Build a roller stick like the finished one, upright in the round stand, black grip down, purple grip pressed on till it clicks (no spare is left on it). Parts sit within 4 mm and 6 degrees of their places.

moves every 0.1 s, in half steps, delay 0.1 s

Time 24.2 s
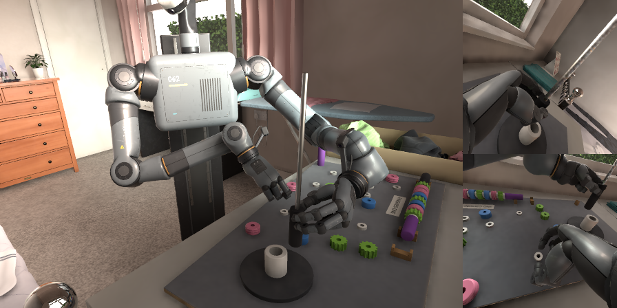C520 R531605445536591523538509408016t517523607i526569609m506544575r487540567e417588460 L529580377405531495495500600020t516471623i525435625m506434624r486457556e570572494

hold
hold
R503510493 L481498504502500499500
R507522485 L463500507502500496500
R511538475 L456506507503500493500
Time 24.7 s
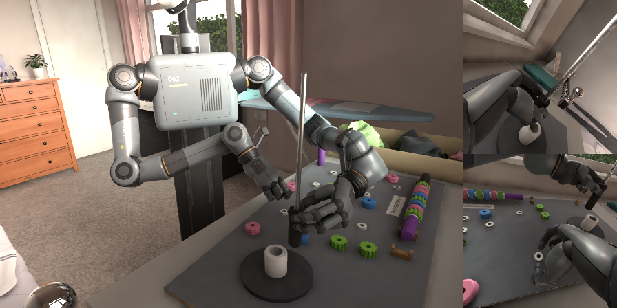C520 R531607444535591523538509408016t517523607i526569609m506544575r487540567e417588460 L526581378405532496495499600020t516471623i525435625m506434624r486457556e570572494

R513550471 L460512506503500493500
R509546479 L472518505t508459480i498524490
R504532492t500503500i500497500 L485520503
R500516500t500505500i500495500 L494516502
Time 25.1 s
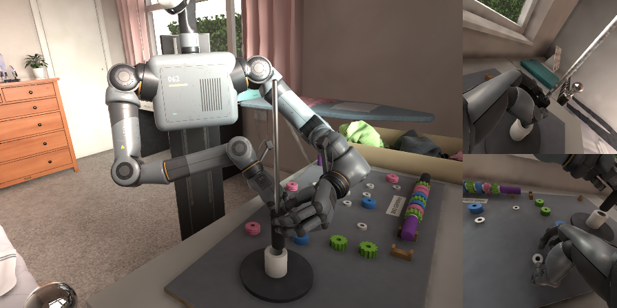C520 R534616439535591523538509408016t517524607i526569609m506544575r487540567e418588460 L519584379407535496495498600020t516471623i525435625m506434624r486457556e569573495

R498504501497498500500 L498514501
Ri500495500 L498514501
R500500500500496500500i500495500 L498514501
Rt500501500i500495500 L500510503502500499500
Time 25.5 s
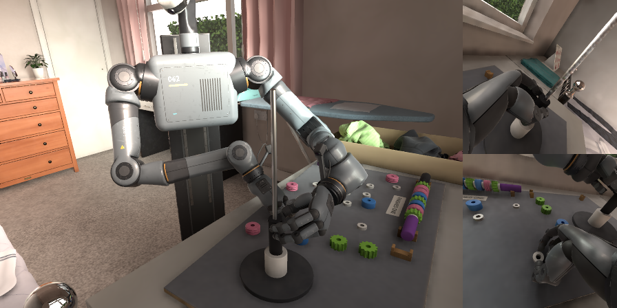C520 R534617439535591523539508408009t517528607i525563609m506544575r487540567e417588460 L518587379406535496495498600020t517471623i525435625m506434624r486457556e568574495

R499500498500498500500t500498500i500499500
R500498500500496500500t500501499i500498499m500500499r500500499
Rt501505498i500497498m500500497r500500497
R500500500500496500500t501508498i500493497
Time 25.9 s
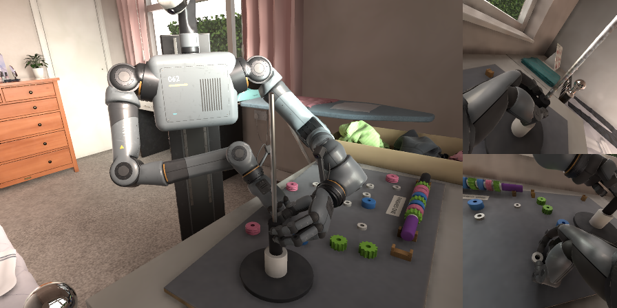C520 R534617439535591524542508410009t517527607i525561609m506544574r487540566e417587459 L518588379407536496495498600020t516471623i525435625m506434624r486457556e568574495

R498498501t501507498m500500497r500500497 L500500500
R498488501m500500497r500500497
R500478500t501507497i500493497m500500497r500500497e502494489
R500462500m500500497r500500497
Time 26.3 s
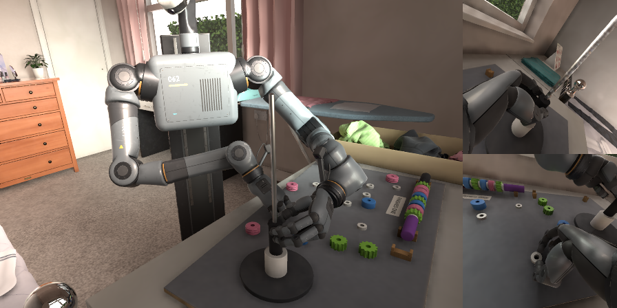C520 R534615439534591525543508410007t517528608i525560609m506544570r487540562e417587458 L518588379407536496495498600020t516471623i525435625m506434624r486457556e568574495

R500452500m500500497r500500497
R501466502
Rm500500497r500501497
hold
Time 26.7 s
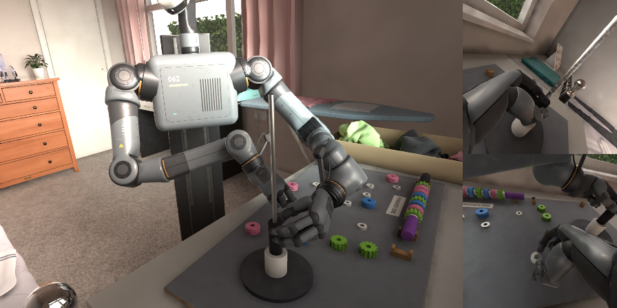C520 R534608439534591525543508410007t517529608i525561609m506544567r487540559e418586456 L518588379407536496495498600020t516471623i525435625m506434624r486457556e568574495

hold
Rm500501498r500501499
hold
L500496503
hold
L498498501
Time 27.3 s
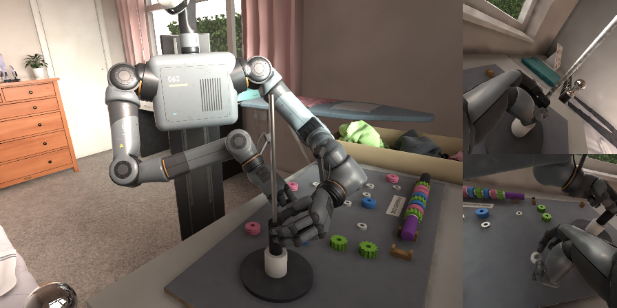C520 R534608439534591525543508410008t517529608i525561609m506545564r487542557e418586456 L518588379407536496495498600020t516471623i525435625m506434624r486457556e568574495

hold
hold
R494484495 L500514503
R486466488 L500530503
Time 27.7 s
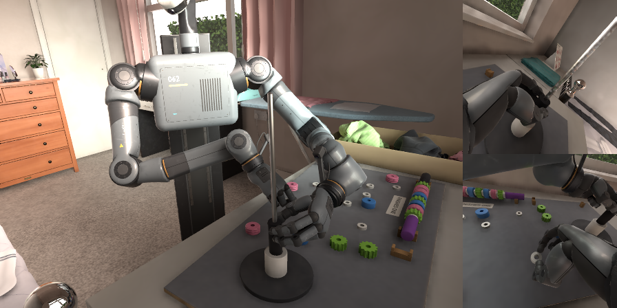C520 R534608439534591525543508410008t517529608i525561609m506545564r487542557e418586456 L518588379407536496495498600020t516471623i525435625m506434624r486457556e568575495

R476444478 L498540501
R469422468500502500500 L498538501
R464410464e492478469 L500530503
R463408462e494476465 L498520501t506468487i499518493m500517492
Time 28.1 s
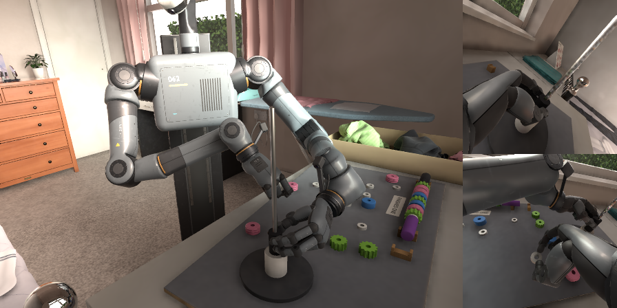C520 R527591432535591524542508410007t517529608i525561609m506545564r487542557e416583451 L519597379407535496495498600020t516471623i525435625m506434624r486457556e565577495

R463408462e498476467 L498512501t502489497i499506498m500506498
R464406464500502500500e505476469 Lt500501500i500499500m500499500
R463406462e507472468 L497502502500498500500t500501500i500498500
R463408462501502502500 L498502501500496500500t501501500i500498500m500498500
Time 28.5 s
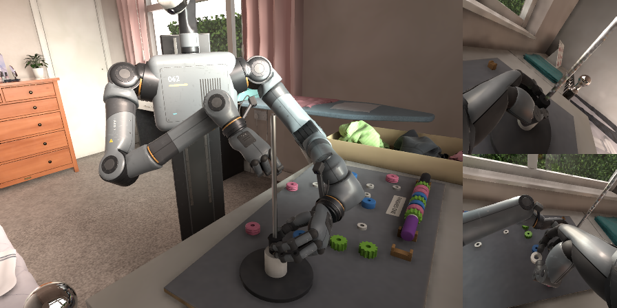C520 R520573425535591524542508409007t517529608i525561609m506545564r487542557e416577444 L518598379407536496495498600023t516474624i525434625m506433624r486457556e565577496

R463408462 L498502501502498499500t501501499i500498500m500497500
R463408462500502500500 L503500500502502499500t501506499i500495500m500494500r500501502
R462406461e509458461 L514498499t501511500i501490500m500487501r500501505
R464408460e491436447 L533494501t500504501i500496500m500492501r500501505
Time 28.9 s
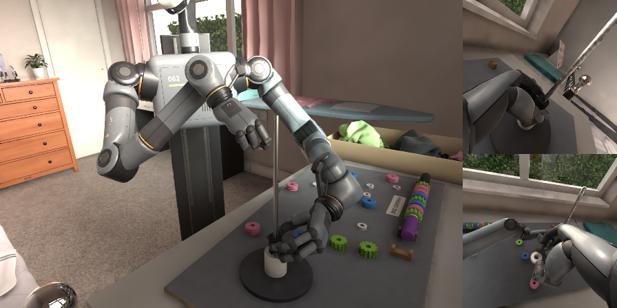C520 R510550416535591524540508409007t517529608i525561609m506545564r487542557e419569437 L519598379407536496494498600034t517479623i526429625m506427624r487458558e565577496

R467410457500502500500e470414438 L558490505499502498500t500505500i501494500m500488500r500501505
R469412451e458404442 L577490508499504496500t500504500i500495500m500495500r500501505
R479422436500502500500e459398450 L574494511498514487500t500504500m500499500r500501505
R493434421500502500500e483418466 L565498512496522478500m500503500
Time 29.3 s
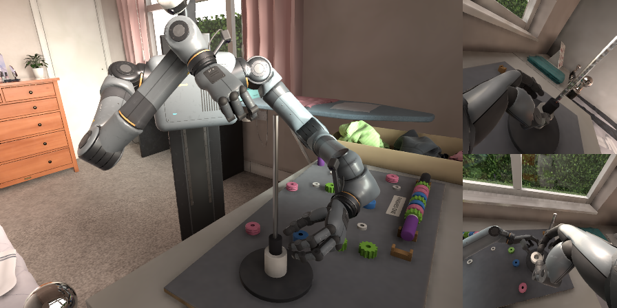C520 R504531405535591523539508408007t517529608i525561609m506545564r487542557e411549424 L534597381409541500499499600048t517485623i526422625m506418625r487459565e569573495

R507456407e510444480 L559502514495524476500
R519476400500502500500 L558508515494526475500
R526490402 L556510516496526474500
R529500410 L556508516496524474500
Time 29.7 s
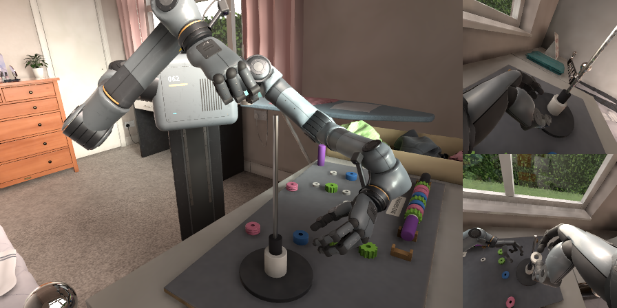C520 R507524386535591524539509408007t517529608i525561609m506545564r487542557e415538420 L546598384418556512516502599048t517486624i526421625m506421625r487459566e573566489

R524504431499502498500 L556508516496524474500
R516504457 L554508517497526475500
R508504480497502500500 L554506517495526476500
L550506518495524476500
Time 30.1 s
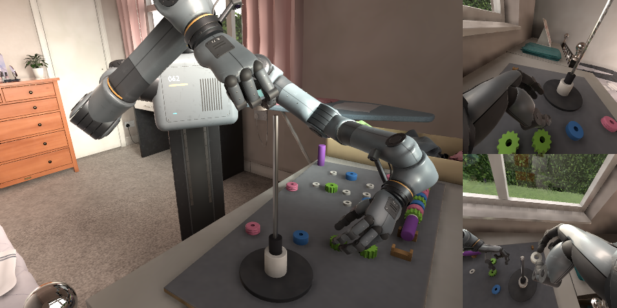C520 R511524373535590524538509408007t517529608i525561609m506545564r487542557e420534420 L559601388433570524534500594048t517486624i526421625m506421625r487459566e574559482

L531504512498514484500
hold
R500500500
L499500498500500500500
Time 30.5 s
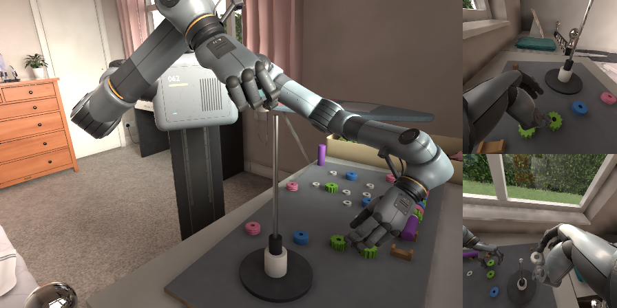C520 R511524373536591523538508408007t517529608i525561609m506545564r487542557e420534420 L564602391443577529542498591048t517486624i526421625m506421625r487459566e574557481

hold
L500500500
hold
Lt500503500i500496501m500505498
Lt500511501i501488502m500517489
Lt500520500i502479500m500530472
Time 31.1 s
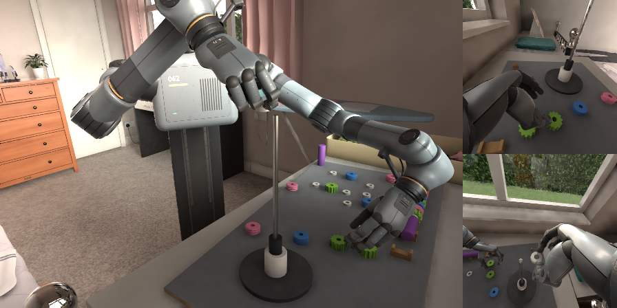C520 R511524373536591523538508408007t517529608i525561609m506545564r487542557e420534420 L564602390443577529543498590049t517487624i527419625m506423624r487459566e574557481

Lt500524498i502479498m500530459
Lm500517464
Li501493498m500507478
hold
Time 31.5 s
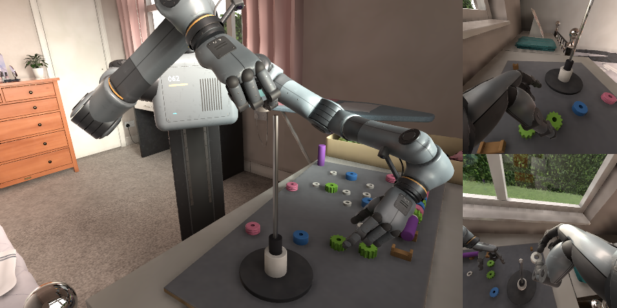C520 R511524373536591523538508408007t517529608i525561609m506545564r487542557e420534420 L564602390443577529542498591069t516511622i529396624m506455579r487459566e574557481

Lm500501496
hold
hold
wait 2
R510500510498500501500 L507500503499504496500t500490502i499510502
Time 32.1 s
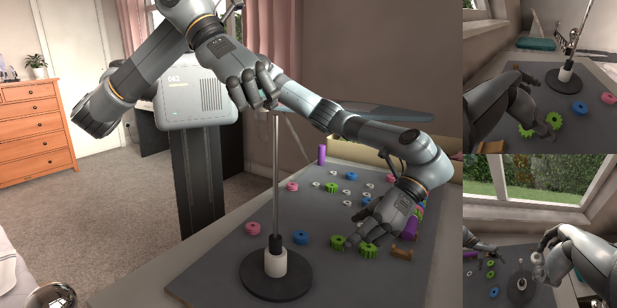C520 R511524373536591523538508408007t517529608i525561609m506545564r487542557e420534420 L564602390443577529542498591070t516512622i529394623m506456575r487459566e574557481

R522500521 L516502506497508492500t500485501i498516502
R526502526496500501500 L530504511496514488500t500484498i498516499
R524506522 L541506515497518482500t500489494i499511494
R515510514 L545508514496520478500t500489487i499510487
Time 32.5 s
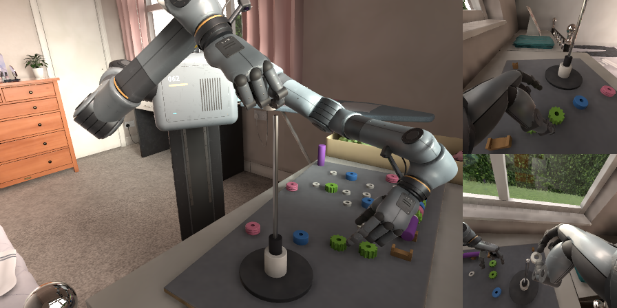C520 R516525377535591520538506408007t517529608i525561609m506545564r487542557e422535420 L570603392451581531549496587046t517497622i527411624m506456575r487459566e574554478

R507512507 L542508514496520478500t501490490i500508492
R502512503 L533506511498516484500t501496500i500503500m500500499r500500499
R501512502 L520504508497510490500t500499497i500501497m500500499r500500501
R500516500 L508500504499506496500t500501500i500500499m500500499
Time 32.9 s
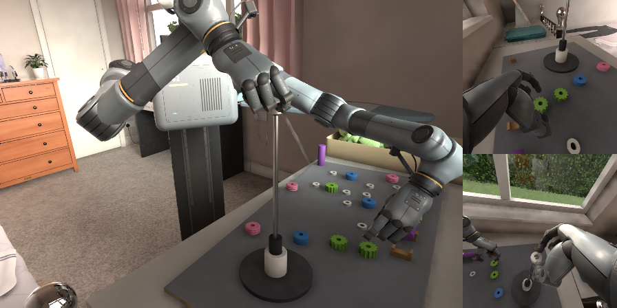C520 R517527378535591520538506408007t517529608i525561609m506545564r487542557e422536420 L579605395467588534559491580033t517487615i527419617m506456575r487459566e574551476

R498524501 Lt500497497i500504497m500500499r500500499
R498538501 Lt500498496i500501496m500500501r500501500
R500554500 Lt500499500i500501500m500500501
R500574500 Lt500497500i500502499m500500498r500500498
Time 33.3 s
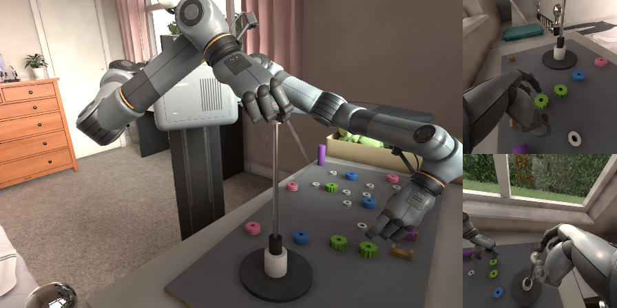C520 R517536378535591520538506408007t517529608i525561609m506545564r487542557e421542422 L579605395468588535560490579029t517485610i527422612m506456575r487460566e574550475

R498588501 Lt500502500i500499500m500500501r500499500
R498592501498500501500e476544515 L500500500t500498499i500502498m500500499r500500499
R498594501 Lt500496499i500504498m500500497r500500498
R500594500t502507498i499492496r500501499 Lt500500497i500500497m500500501r500500501
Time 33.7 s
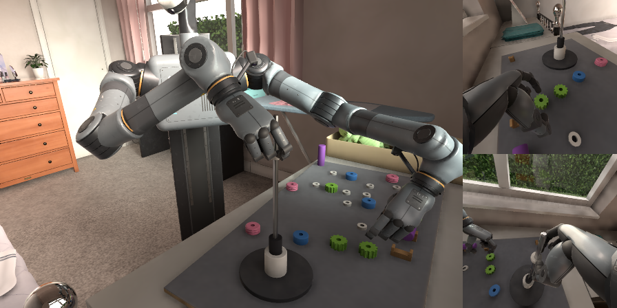C520 R517554378534592520538506408007t517529608i525561609m506545564r487542557e416552425 L579605395468588535560490579029t517485611i527423612m506456574r487460566e574551475

R501592502 Lt500501500i500499500m500500501
R500592503 L500500500t500498497i500502497m500500501r500499500
R498594501 Lt500502499i500498499m500500501r500500501
R498594501
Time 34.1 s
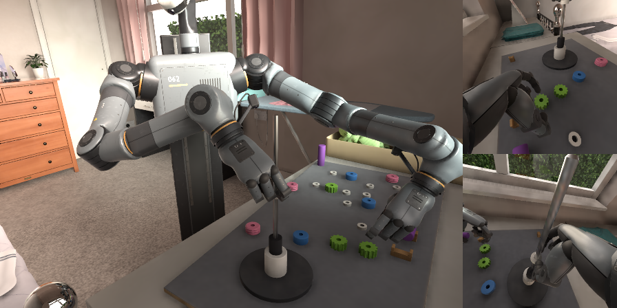C520 R518574378534592520537506407008t517528608i525560609m506545564r486543556e413561430 L579605395468588535560490579026t517483609i527425609m506456574r487459566e574550475

R500588503
R500566503
R500538503t501506498i499494497
R498516501500498500500t501502499i500498499
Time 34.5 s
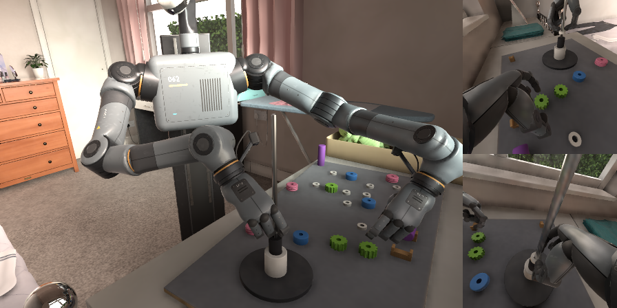C520 R518591378535592520537506407008t517528608i525560609m506545564r486543556e413567434 L579605395468588535560490579030t517485608i527422609m506456575r487460567e574550475

Rt500499500i500501500
R500500500500498500500t500498500i500501500
R500498500t500497500i500502500
Rt500497500i500503500
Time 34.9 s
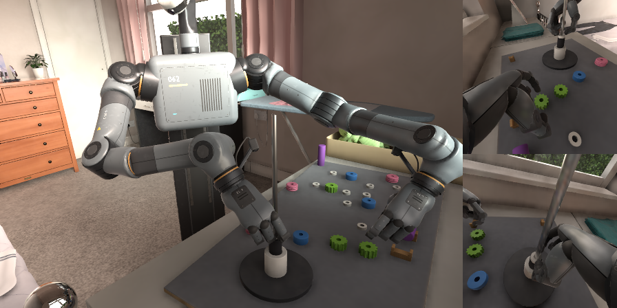C520 R518592378534592521539506408009t517527608i525561609m506545564r486543556e413567434 L579605395468588535560490579030t517486608i527422609m506456575r487460567e574550475

Rt500494500i501507500m500499502r500499502
Rt500497500i501507500m500499505r500499505
Rm500498507
R498498501m500499507r500499505
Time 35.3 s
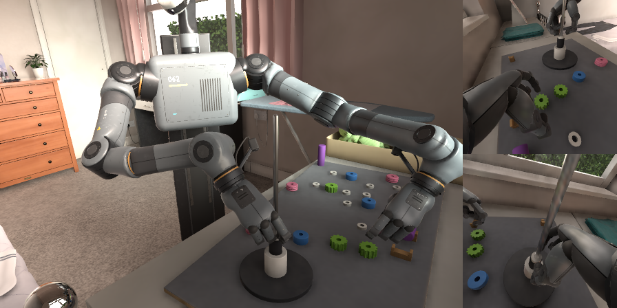C520 R518592378534592520539506408017t517523608i526568609m506544567r487542559e413566434 L579605395468588535560490579030t517486608i527422609m506456575r487460567e574550475

Rm500500506r500499505
Rr500499505
Rr500499504
Rm500500501
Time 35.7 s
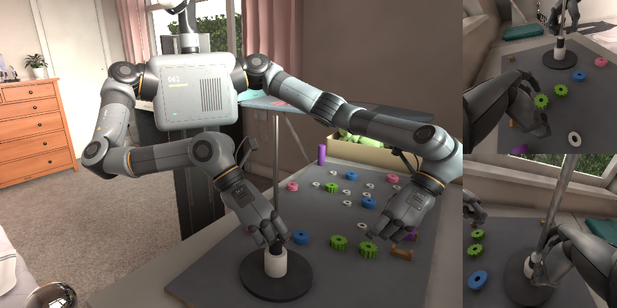C520 R517592378534592520539506408017t517523608i526569609m506544574r487541565e412567434 L579605395468588535560490579030t517486608i527422609m506456575r487460567e574550475

Rm500500501
R492498496 L496506498
R479496488e484492494 L489518491
R458494476 L481532484
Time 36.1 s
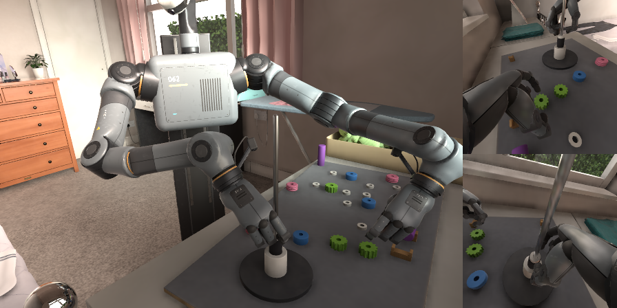C520 R514591377534592520539506408017t517523608i526569609m506544575r487540566e411566434 L578608394468588535560490579030t517486608i527422609m506456575r487460567e573551474

R431488463 L478544479
R413480462502500499500 L480548482
R405470467 L489540491499500498500
R403466471503502500500 L499526498t500495499i500505500
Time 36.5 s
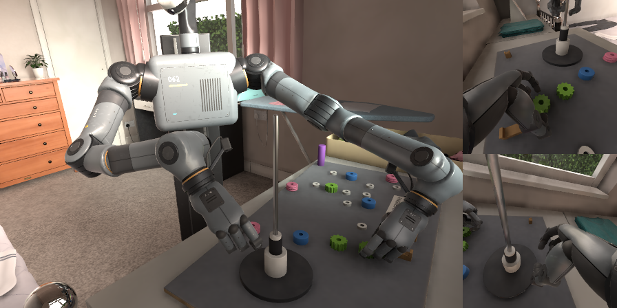C520 R495586369535591521539506408017t517523608i526569609m506544575r487540566e399564434 L574617391468588535560490579030t517485608i527422609m506456575r487460567e566551467

R404464473503502500500 L503510500497498500500
R404468473 L500502500500496500500
R407468473503500500500 L500500500500496500500t500496500i500505500
R422472477504500499500e456476507 L500500500500496500500i500505500
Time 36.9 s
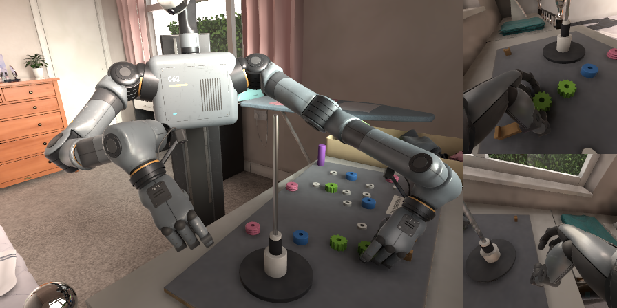C520 R477580364535591522538508408017t517523608i526569609m506544575r487540566e386560436 L574618391468588534559491580022t517481607i526427609m506456575r487460567e566551467

R447480484 Li500505500
R470490492 L500500500500498500500t500502500i500501500
R488496497 L501500502500496500500t500500499i500502499m500500499r500500499
L501500502500496500500t501497499i500503498m500500497r500500497
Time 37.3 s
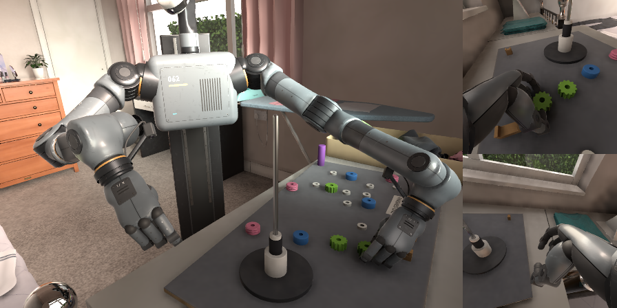C520 R469577361536591523538508408017t517523608i526569609m506544575r487540566e382557437 L574618391467588533557490582021t517481608i526430609m506456575r487460567e568553469

L500500500500496500500t501494499i500505498
L500494500m500500497r500500497
L501484502t500493499i499506499m500500497r500500497
L500468500m500500497r500500497
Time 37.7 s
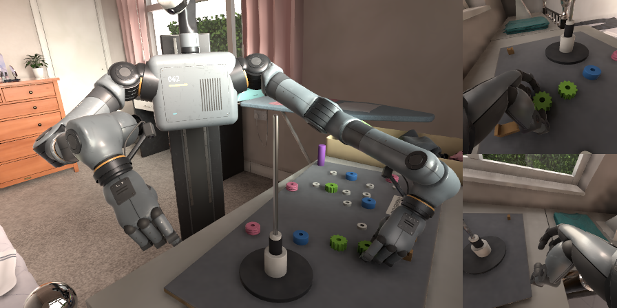C520 R469577361535591523538509408017t517523608i526569609m506544575r487540566e382557437 L575616391466588533555490583019t517479608i526430609m506456571r487460563e569553472

L500452500i499507498m500500497r500500497e524490520
L500458500m500500497r500500497
L500480500
Lt502493498m500500497r500499497
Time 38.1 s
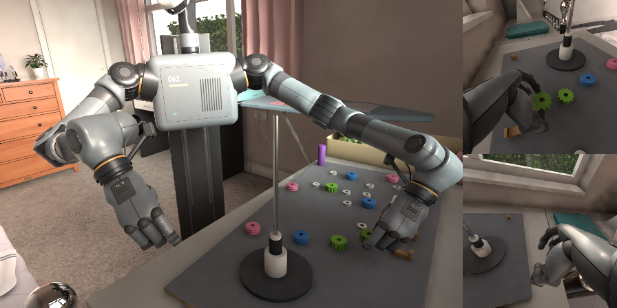C520 R469577361535591523538509408017t517523608i526569609m506544575r487540566e382557437 L575609391466588533555490583018t516479608i526430609m506456567r487460559e573552474

hold
hold
Lm500499498r500499499
L498496501t502496499i500505498
L492486499500496500500t502497499i500504499r500499500
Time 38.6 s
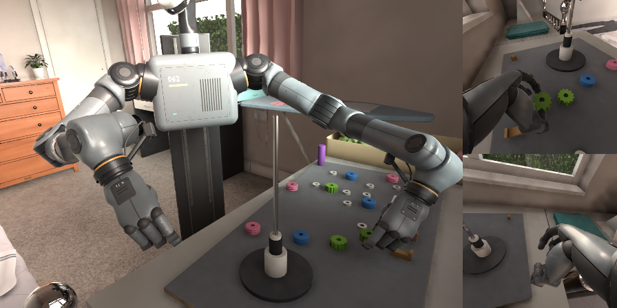C520 R469577361535591523538509408017t517523608i526569609m506544575r487540566e382557437 L575609391466588533555490583019t517478608i526430609m506456565r487458557e573552474

L485472496500494500500t501497499m500500501r500500501
L474448492500488500500m500500502r500500502
L462428488500484500500
L456416487498482501500
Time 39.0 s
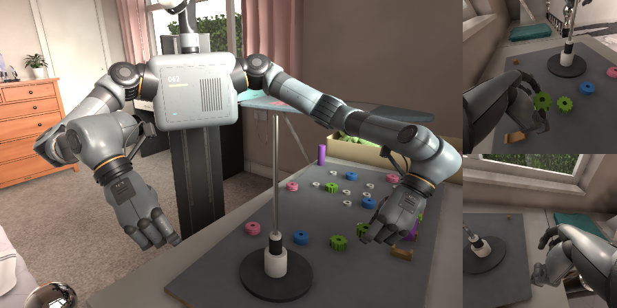C520 R469577361535591523538509408017t517523608i526569609m506544575r487540566e382557437 L570600389464588531549490586019t517479608i526430609m506455565r487458558e577553480

L453410487498480501500t501496499i500505498
L453410487500480500500i500506498m500500499r500500499
L453412487500480500500t501495498i500507497m500500498
L452412485500482500500t501494498r500500498
